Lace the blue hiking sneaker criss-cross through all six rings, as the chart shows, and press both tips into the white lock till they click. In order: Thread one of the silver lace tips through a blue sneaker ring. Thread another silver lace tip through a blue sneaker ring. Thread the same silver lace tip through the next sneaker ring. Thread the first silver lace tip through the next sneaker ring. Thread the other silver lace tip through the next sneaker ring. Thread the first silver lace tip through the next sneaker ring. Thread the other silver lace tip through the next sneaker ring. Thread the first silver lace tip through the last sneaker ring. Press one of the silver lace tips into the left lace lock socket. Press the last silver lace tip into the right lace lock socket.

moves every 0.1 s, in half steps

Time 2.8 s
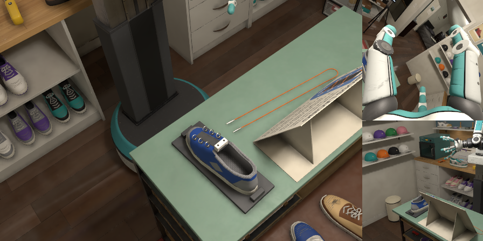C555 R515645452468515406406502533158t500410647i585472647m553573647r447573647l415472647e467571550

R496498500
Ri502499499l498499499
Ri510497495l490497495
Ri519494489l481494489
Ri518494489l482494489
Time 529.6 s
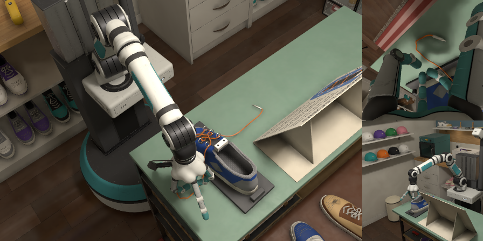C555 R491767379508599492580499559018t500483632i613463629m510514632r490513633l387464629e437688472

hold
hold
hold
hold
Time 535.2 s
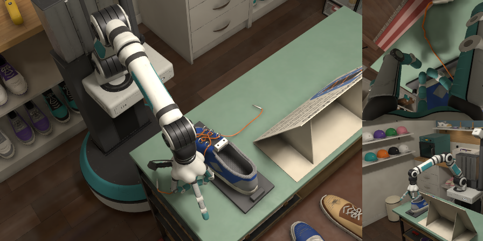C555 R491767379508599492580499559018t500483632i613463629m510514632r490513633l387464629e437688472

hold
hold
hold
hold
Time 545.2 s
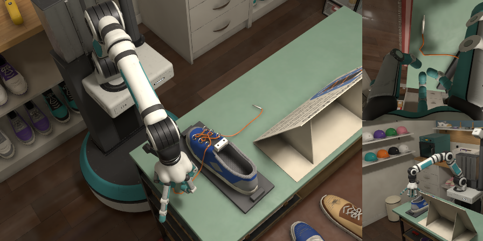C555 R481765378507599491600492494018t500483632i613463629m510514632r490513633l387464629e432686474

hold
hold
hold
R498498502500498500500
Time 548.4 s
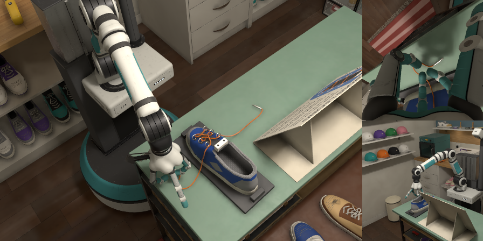C555 R474769389505600494575500566018t500483632i613463629m510514632r490513633l387464629e428682482

hold
hold
hold
hold
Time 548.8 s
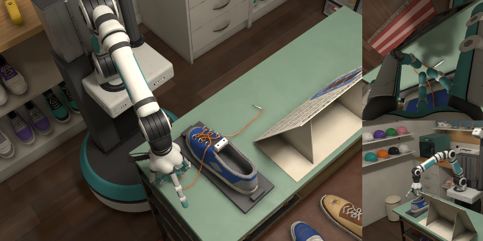C555 R474769389505600494575500566018t500483632i613463629m510514632r490513633l387464629e428682482

hold
R512498493500510498500t500499500m501501500r499502500
R527496485500520498500t500497500m502502500r498503500
R547492474500532498500
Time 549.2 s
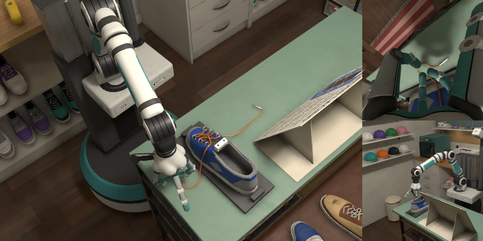C555 R478769387506600494582499558022t500481632i613463629m511515632r489515633l387464629e430683480

R558490467500542496500
R553492473500536496500
R533494482500524496500
R516496491500512498500
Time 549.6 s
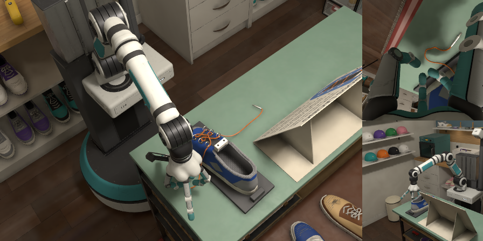C555 R488768381506600493593497537024t500480633i613463629m512516633r488516633l387464629e435687474

hold
hold
hold
hold
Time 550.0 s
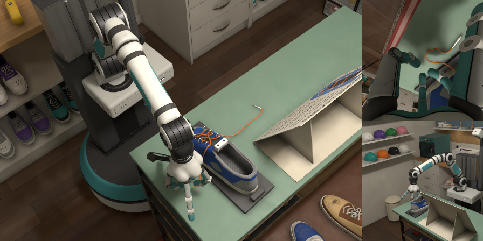C555 R489768381506600493593497537024t500480633i613463629m512516633r488516633l387464629e436687473

hold
hold
hold
hold
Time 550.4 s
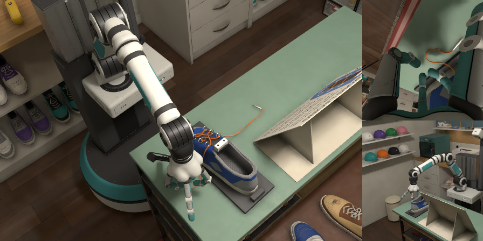C555 R488768381506600493593497537024t500480633i613463629m512516633r488516633l387464629e436687473

hold
hold
hold
R496504502500484502500
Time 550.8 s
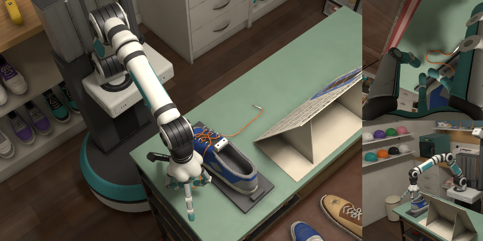C555 R488768381506600493592497538024t500480633i613463629m512516633r488516633l387464629e436687473

R496514506502462504500
R495528510504438508500
R493538512505424510500
R493540510504434508500
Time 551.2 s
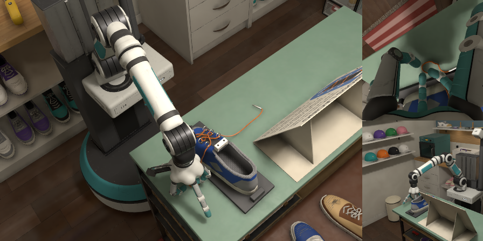C555 R487775383502600498564500576024t500480633i613463629m512516633r488516633l387464629e437689471

R492534508504454504500
R494524504502476502500
R498514502t500502500m499499500r501499500
R500506500500500500500t500505500m497496500r503496500
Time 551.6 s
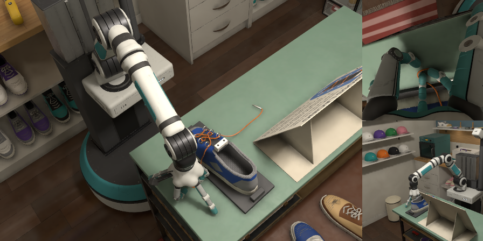C555 R487779384501600500551500586022t500481633i613463629m511515632r488516633l387464629e438690470

R498502500t500505500
Rt500505500r503496500
Rt500505500m498497501r503496500
Rt500505500r503496500
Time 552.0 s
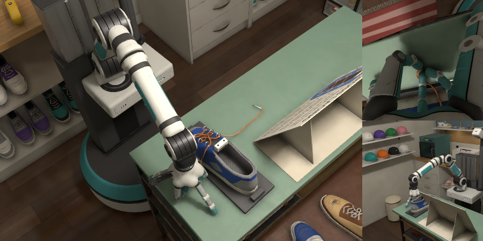C555 R487780384501600500551499586010t500488633i613463629m508511631r492511633l387464629e438690470

Rt500505500m498497502r503496500
Rt500505500m498497502r503496500
Rt500505500r503496499
Rt500505500m497497501r504495501
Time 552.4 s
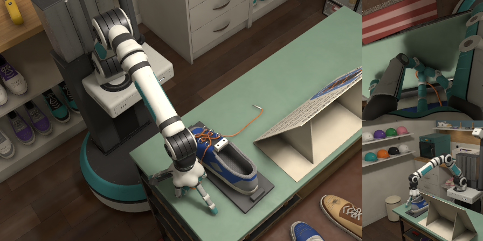C555 R487779384501600500551499586001t500494633i613463629m506507632r494507634l387464629e438690470

Rt500505500m497497501r505495501
Rt500505500m496497502r505495500
Rt500503498m498500499r503498498
Rt500504496i498501501m497498497r505495497l502500502
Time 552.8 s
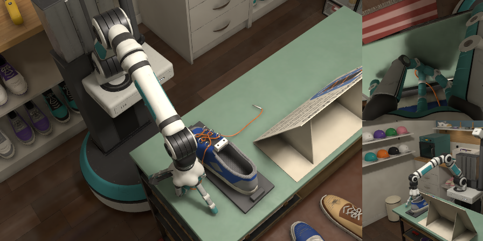C555 R487779384501600500551500586000t500495635i613463629m506506634r495506636l387464629e438690470

Rt500506495i495502505m496497496r506494496l506502505
Rt500506495i494502505
Ri494502505l506502505
Ri493502506l506502505
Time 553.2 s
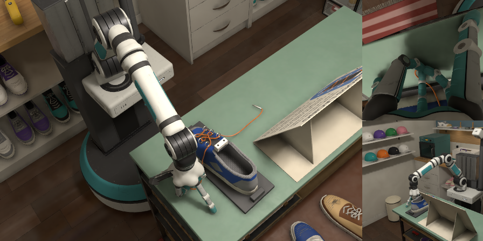C555 R487779384501600500551500586000t500495635i605466636m506506634r495505636l394466634e438690470

Rl506502505
Ri498501502l506502504
Rl506502504
Ri497501502l506502504
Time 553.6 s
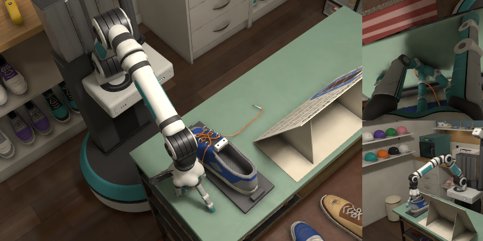C555 R487779384501600500551500586000t500495635i605466636m507505634r495505636l398467638e438690470

Rl507502504
hold
Ri495501503
Ri494502504l506502504
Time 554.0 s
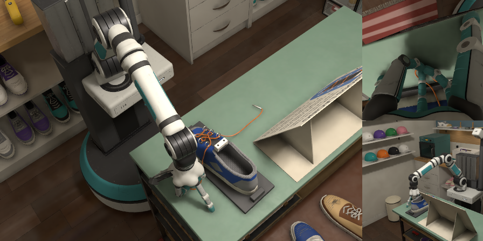C555 R487779384501600499551500586000t500495635i604466636m507505634r495505636l400468639e438690470

hold
Ri494502504
hold
Ri494502504
Ri493502504
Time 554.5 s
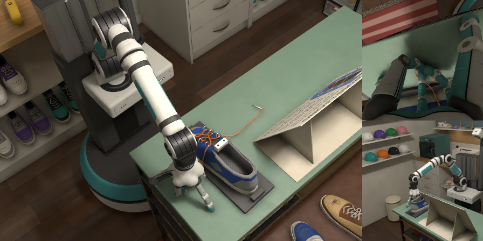C555 R487779384501600499551500586000t500495635i603467637m507505634r495505636l400468639e438690470

hold
hold
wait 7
R498500500500502498500
R498488502496506494500
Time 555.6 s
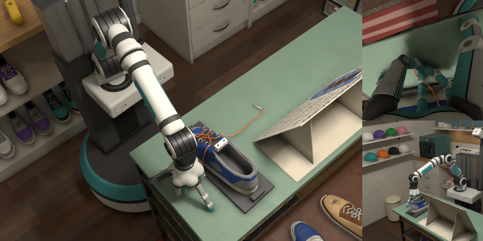C555 R487778384501600499552501586000t500495635i602467637m507505634r495505636l401468640e438690470

R494466500491510488500
R490446501487512485500i495502503l503501501
R488432499485512485500i496501503
R486430499485512485500i496501502
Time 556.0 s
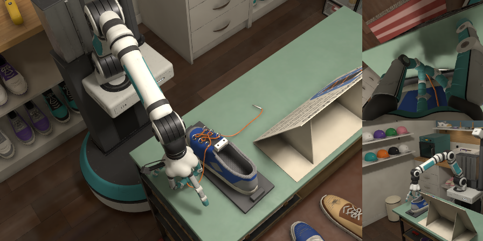C555 R485766383511599488560503580000t500494635i596469641m507505634r495505637l407470643e432684478

R484430497487512485500i497501502
R484430495487510485500
R486428495487510483500
R486432497487512483500
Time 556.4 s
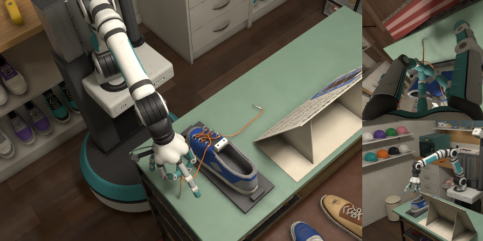C555 R483751382522595477567503575000t500494635i594470643m507505634r495505637l407470643e426680487

R488448499489508489500
R492466498494504492500
R496484500
hold
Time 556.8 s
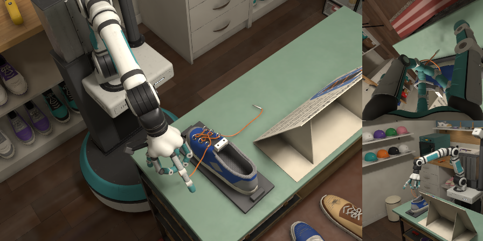C555 R482745381526592472569503572000t500494635i593470643m507505634r495505637l407470643e423678491

hold
hold
hold
hold
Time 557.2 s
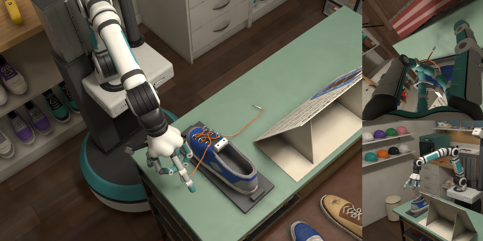C555 R482745381526593472569503572000t500494635i593470643m507505634r495505637l407470643e423678491

hold
hold
hold
hold
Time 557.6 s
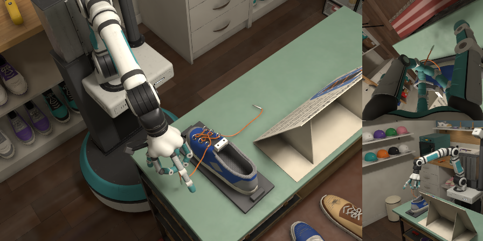C555 R482745381526593472569503572000t500494635i593470643m507505634r495505637l407470643e423678491

hold
hold
hold
hold
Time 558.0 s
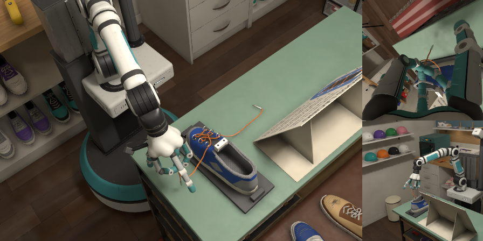C555 R482745381526593472569503572000t500494635i593470643m507505634r495505637l407470643e423678491

hold
hold
hold
hold
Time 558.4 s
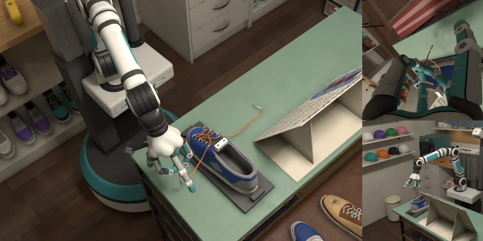C555 R482745381526593472569503572000t500494635i593470643m507505634r495505637l407470643e423678491

R498504502500504500500
R496514504504506500500
R496526506508510502500
R494536506510514501500
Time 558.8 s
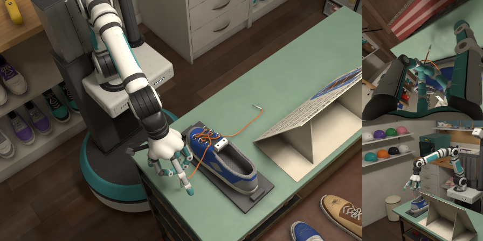C555 R481749382523594474573500568000t500494635i593470643m507505634r495505637l407470643e424679490

R498540504510516503500
R504538498512518503500
R511536489514518505500
R517536483514518507500
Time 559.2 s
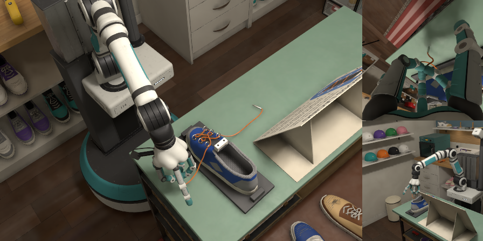C555 R482757381518596480581497559000t500494635i593470643m507505634r495505637l407470643e427681484

R519536481514518507500
R519534481512518505500
R521532477510518505500
R525532475510518505500
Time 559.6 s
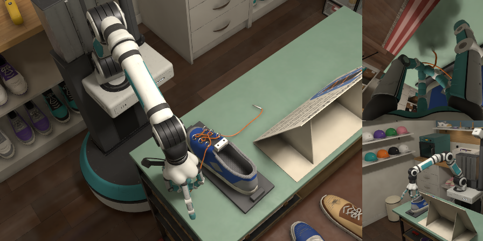C555 R488766376510599489589496545000t500494635i593470643m507505634r495505637l407470643e434687474

R527532473508516504500
R525530473508516504500
R523530475508516506500
R523530477506516506500
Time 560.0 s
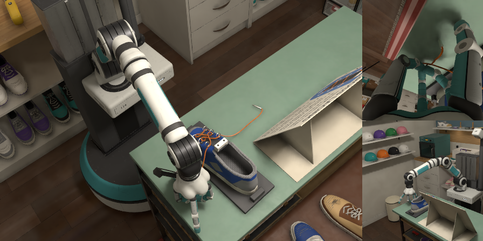C555 R493774370505600495594497533000t500494635i593470643m507505634r495505636l407470643e441695463

R519522483504512504500
R511512487504508502500
hold
hold
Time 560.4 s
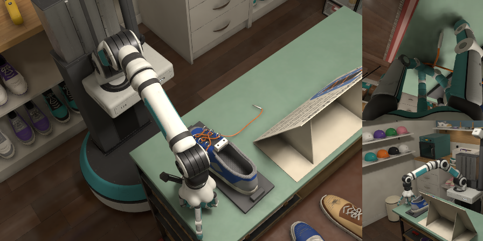C555 R496776368503600497596498528000t500494635i594470643m507505634r495505636l407470643e444701458

R498498502
hold
hold
hold
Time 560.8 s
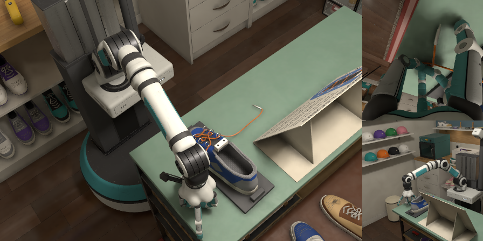C555 R496776368503600497596498528000t500494635i594470643m507505634r495505636l407470643e444700458

hold
hold
hold
hold
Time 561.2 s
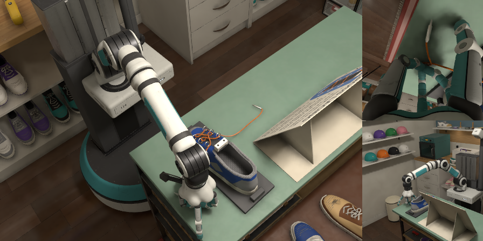C555 R496776368503600497596498528000t500494635i594470643m507505634r495505636l407470643e444700458

hold
hold
hold
hold
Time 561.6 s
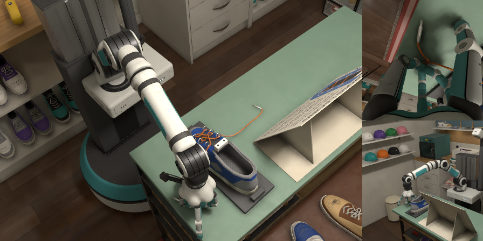C555 R496776368503600497596498528000t500494635i594470643m507505634r495505636l407470643e444700458

hold
hold
hold
hold
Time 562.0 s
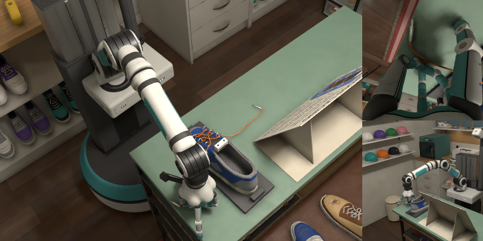C555 R496776368503600497596498528000t500494635i594470643m507505634r495505636l407470643e444700458

hold
hold
hold
hold
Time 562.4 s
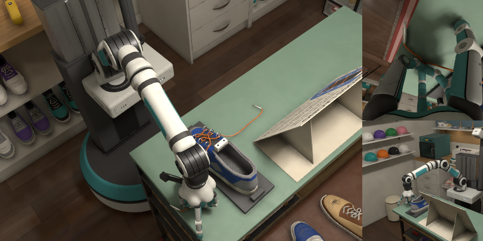C555 R496776368503600497596498528000t500494635i594470643m507505634r495505636l407470643e444700458

hold
hold
hold
hold
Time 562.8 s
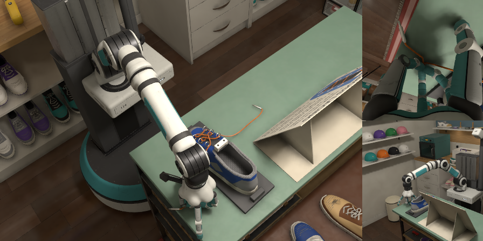C555 R496776368503600497596498528000t500494635i594470643m507505634r495505636l407470643e444700458

hold
hold
hold
hold
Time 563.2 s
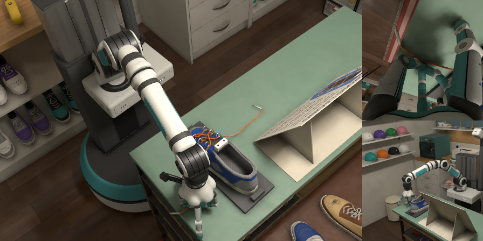C555 R496776368503600497596498528000t500494635i594470643m507505634r495505636l407470643e444700458

hold
hold
hold
hold
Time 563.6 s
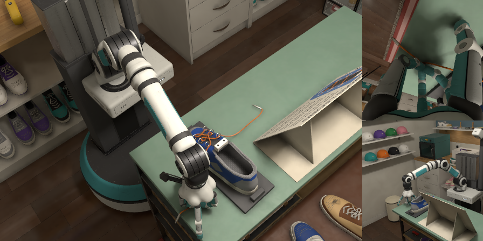C555 R496776368503600497596498528000t500494635i594470643m507505634r495505637l407470643e444700458

R496490504496496498500
R493480510494492496500
R487462521490486493500
R481450529487480491500
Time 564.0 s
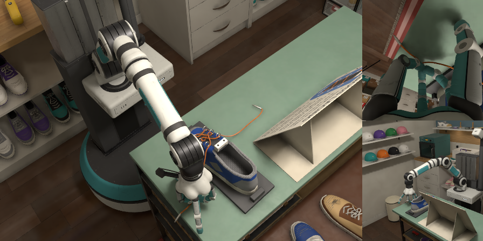C555 R494771371507599492593496536000t500494635i594470643m507505634r495505637l407470643e441695463

R478444533486478491500
R478448535486478491500
R472454538488480495500
R466460542492482496500
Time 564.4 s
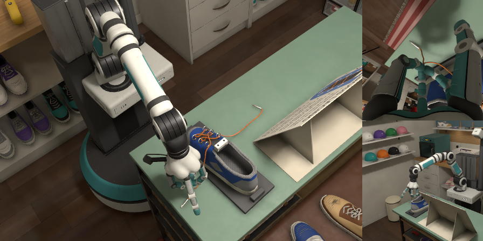C555 R489760379515597483586496551000t500494635i594470643m507505634r495505637l407470643e433685477

R462464544494484498500
R458466546494484498500
R455466550494484500500
R455468550494484500500
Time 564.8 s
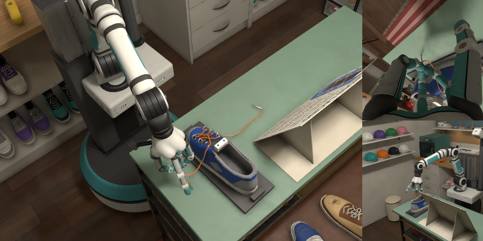C555 R480753389518596480579498562000t500494635i594470643m507505634r495505637l407470643e425679490

R462480540496486500500
R471496528500492502500
R485514515502496504500
R496526504504498506500
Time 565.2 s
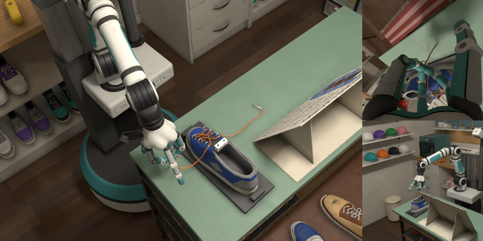C555 R475753394517597481575500566000t500494635i594470643m507505634r495505637l407470643e421677498

R506534494508500508500
R511540485510500507500
R515542481510500507500
R519538479508500508500
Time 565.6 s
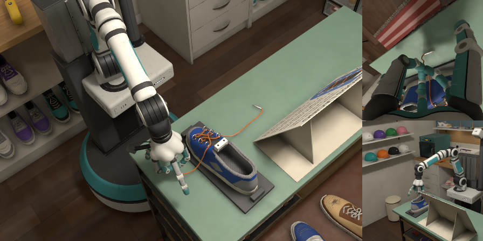C555 R477761392512598487575499566000t500494635i594470643m507505634r495505637l407470643e425679489

R523536475508500508500
R525534473508500508500
R525532471506500508500
R524530469506500506500
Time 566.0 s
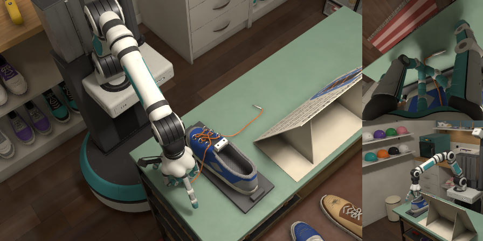C555 R483770385505600494575500566000t500494635i594470643m507505634r495505637l407470643e432684478

R526530469508500506500
R527530471508500506500
R519524477504500506500
R511514485
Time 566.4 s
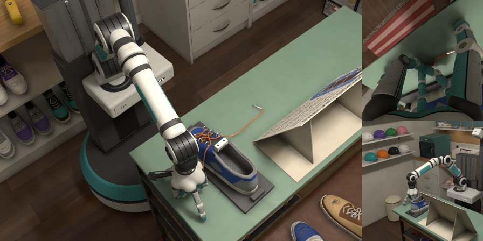C555 R488776379501600499575500566000t500494635i594470643m507505634r495505637l407470643e439692467

R504504496500500500500
hold
hold
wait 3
R498504500
